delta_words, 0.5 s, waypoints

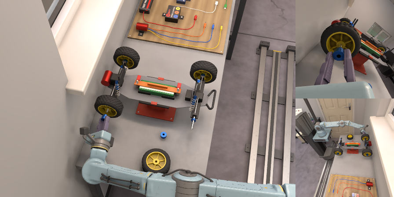R -174 1166 684, 15 -9 99, 69 -71 -17, 24. Base. Camera 1301, -1 83 55, 100 2 0

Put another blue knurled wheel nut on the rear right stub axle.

R right 1 away 3 tipaway 0 close 8 B500500500
